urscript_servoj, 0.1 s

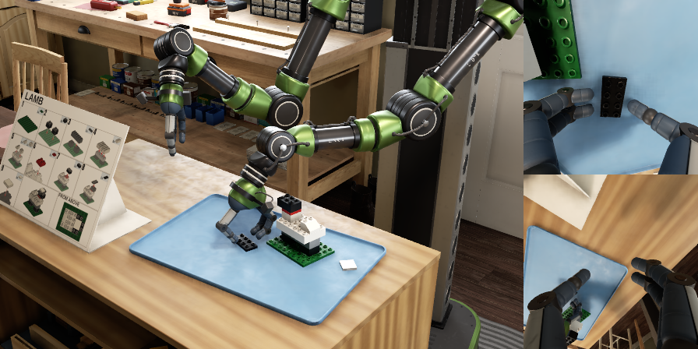R joints 41 20 112 38 -108 135, 481 -483 176, 0 0 -100, -92 -40 0, 58, tips 0 -38 145, 12 37 146, -12 37 146. L joints -45 36 57 -12 -51 -162, 576 -240 15, 5 -3 -100, 86 -51 5, 42, tips 0 30 130, 12 -29 131, -12 -29 131. Torso joints 619. Base. Camera 1760 396 827, -81 -40 -43, -45 90 -1
servoj([0.7145, 0.3422, 1.9594, 0.6582, -1.8802, 2.3578]) # right
rq_move(138) # right
set_thumb([0.000, -0.038, 0.145]) # right
set_index([0.012, 0.037, 0.146]) # right
set_middle([-0.012, 0.037, 0.146]) # right
servoj([-0.7786, 0.6241, 0.9886, -0.2142, -0.8835, -2.8234]) # left
rq_move(171) # left
set_thumb([0.000, 0.030, 0.130]) # left
set_index([0.012, -0.029, 0.131]) # left
set_middle([-0.012, -0.029, 0.131]) # left
set_torso([0.619])
set_base([0.000, 0.000, 0.0000])

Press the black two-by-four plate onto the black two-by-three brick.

rq_move(137) # right
set_middle([-0.012, 0.037, 0.147]) # right
servoj([-0.7784, 0.6256, 0.9626, -0.2181, -0.8588, -2.8170]) # left
rq_move(191) # left
set_thumb([0.000, 0.025, 0.130]) # left
set_index([0.012, -0.025, 0.131]) # left
set_middle([-0.012, -0.024, 0.131]) # left
set_base([0.000, 0.000, 0.0001])
